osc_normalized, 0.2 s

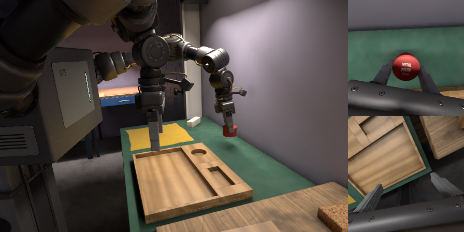R 370 -111 197, 0 0 -100, 0 -100 0, 110. L 643 236 88, 16 0 -99, 0 -100 0, 56. Base. Camera 426 -625 393, -2 96 -27, 100 0 -6

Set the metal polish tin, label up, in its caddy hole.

[0.000, 0.000, 0.000, 0.000, 0.000, 0.000, -1.00, -0.228, -0.158, 0.004, 0.003, 0.014, -0.411, 0.15, 0.000, 0.000, 0.000]
